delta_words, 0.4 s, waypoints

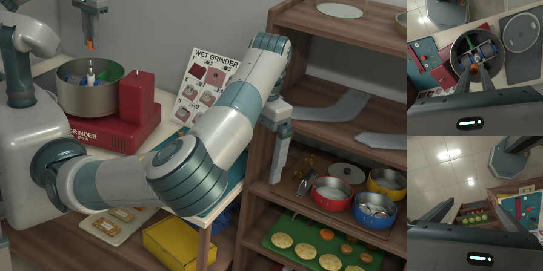R 153 626 899, 0 100 0, -60 0 80, 128. L -338 666 1614, 0 100 0, -79 0 62, 26. Base. Camera 1012, 4 53 85, 100 -7 0

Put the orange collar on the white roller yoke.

R right 0 L left 9 down 53 away 5 ccw 1 close 14 B500501500
